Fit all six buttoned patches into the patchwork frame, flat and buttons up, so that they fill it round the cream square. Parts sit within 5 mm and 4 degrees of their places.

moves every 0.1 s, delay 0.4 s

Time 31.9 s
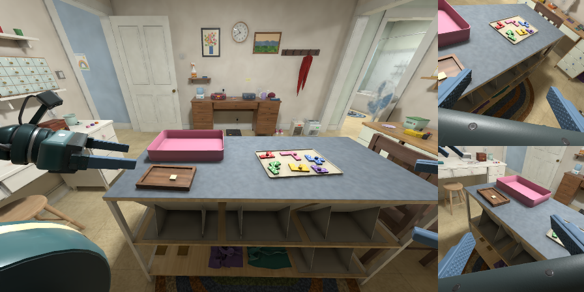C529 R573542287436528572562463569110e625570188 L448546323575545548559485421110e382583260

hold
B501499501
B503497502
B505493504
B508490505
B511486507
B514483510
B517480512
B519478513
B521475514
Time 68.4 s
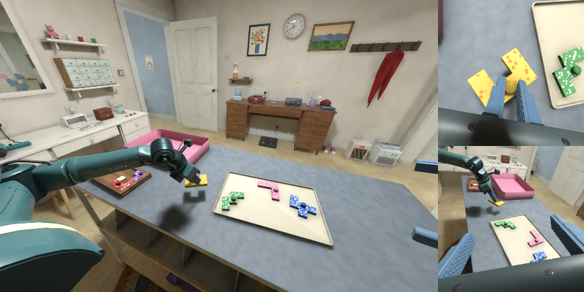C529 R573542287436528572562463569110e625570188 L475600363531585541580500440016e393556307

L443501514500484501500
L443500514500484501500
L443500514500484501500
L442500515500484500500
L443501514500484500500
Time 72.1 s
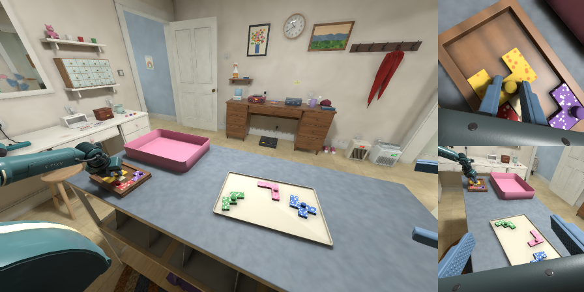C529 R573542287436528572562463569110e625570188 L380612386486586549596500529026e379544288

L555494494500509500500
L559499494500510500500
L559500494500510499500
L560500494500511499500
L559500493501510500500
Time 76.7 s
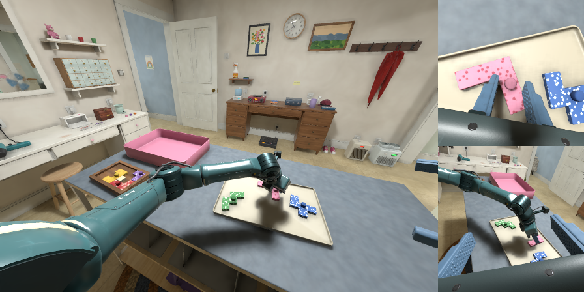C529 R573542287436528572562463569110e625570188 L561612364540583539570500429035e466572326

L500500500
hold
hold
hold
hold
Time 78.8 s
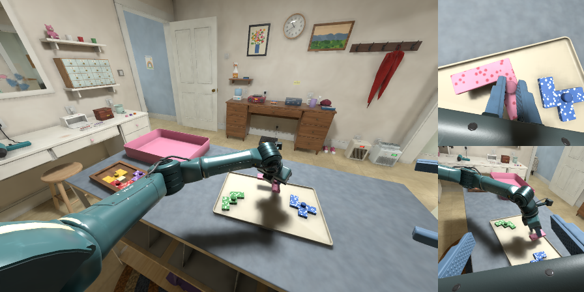C529 R573542287436527572562463569110e625570188 L558601365539583540572500430016e464567328

L443489513500488500500
L443491513499488501500
L443491514499488501500
L443492513500488501500
L443493513500488500500
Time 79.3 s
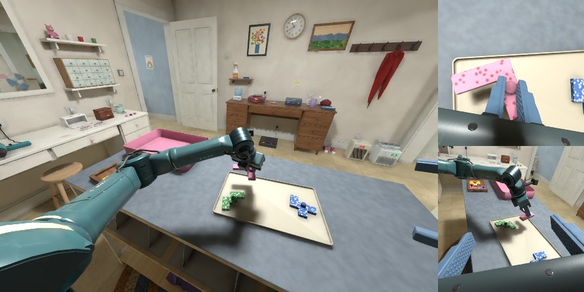C529 R573542287436527572562463569110e625570188 L531592372531583547584500446016e443563330

L443494513500488500500
L443494513500488500500
L442495513500488501500e467489484
L442496513500487501500
L441498513500487500500
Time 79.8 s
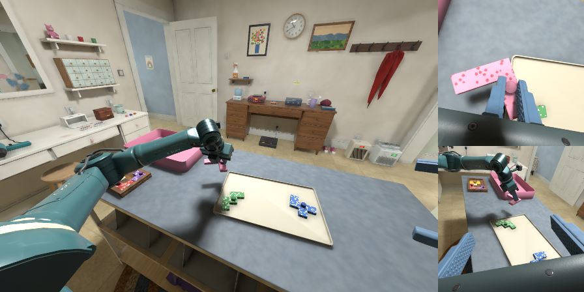C529 R573542287436527572562463569110e625570188 L501587379520583552594500465016e422561325

L442500513500488500500
L442500513500488501500
L443501513500488501500
L443503512500488500500
L442505512500488500500
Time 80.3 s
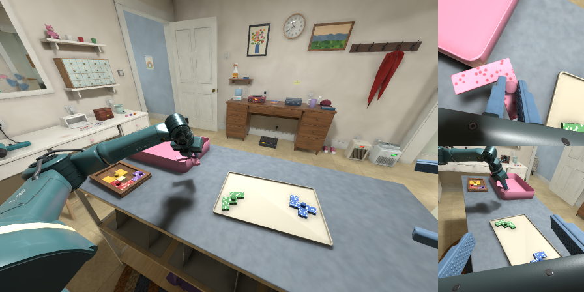C529 R573542287436528572562463569110e625570188 L470585385507583555599500487016e404557316

L442506512500488500500
L442507512500488501500
L442509512500488501500
L442511512501488501500
L443512511501488500500
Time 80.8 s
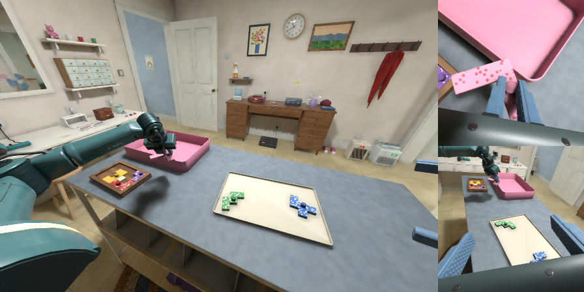C529 R573542287436528572562463569110e625570188 L440586392495583555600500509016e393553307

L443512511500488500500
L444513511500488500500
L444513512500488501500
L446514511501488501500
L450515510501489501500
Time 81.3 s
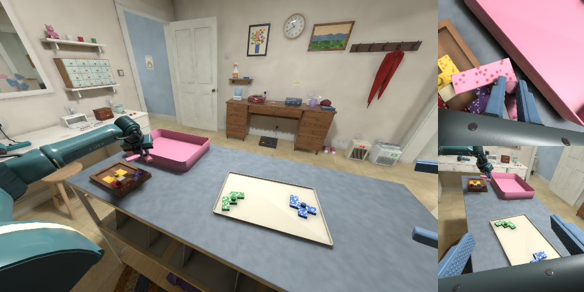C529 R573542287436528572562463569110e625570188 L410591399483583553595500530016e388552301

L456516509500491501500e509504510
L471516506500494501500
L485513503
L495509501500499500500
hold
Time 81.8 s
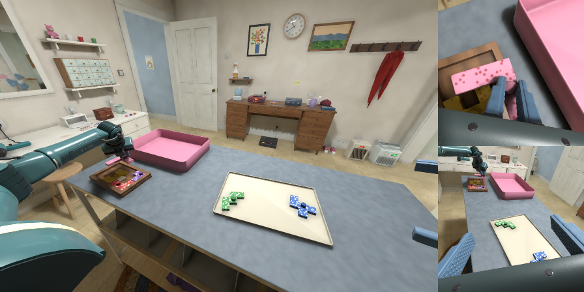C529 R573542287436528572562463569110e625570188 L381599404472583549587500550016e390554303

hold
hold
L503501500
L504504499
L503509499
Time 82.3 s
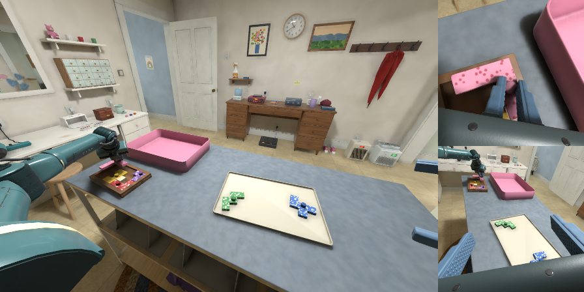C529 R573542287436528572562463569110e625570188 L372605406469583547584500555016e392555306

L501511500
L500508500
hold
hold
hold
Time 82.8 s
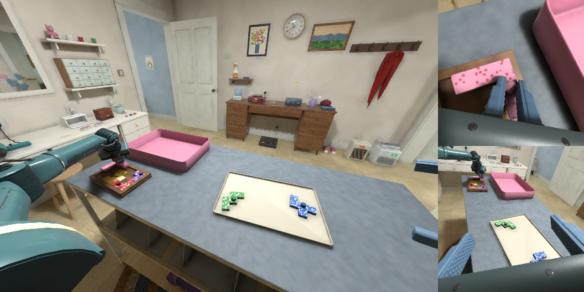C529 R573542287436528572562463569110e625570188 L373607406469583547584500555016e392556305

L500500500
L499501500
hold
L500500500
hold
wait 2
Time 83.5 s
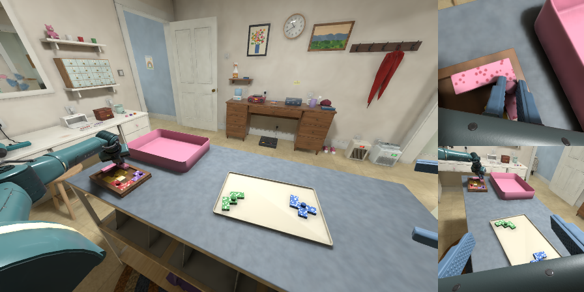C529 R573542287436528572562463569110e625570188 L373609406469583547584500555016e392556306

L500502500
L500504500500499500500
L500505500
L500505500
L499505500
L499505501500501500500
L499504501
L500503500500500500510
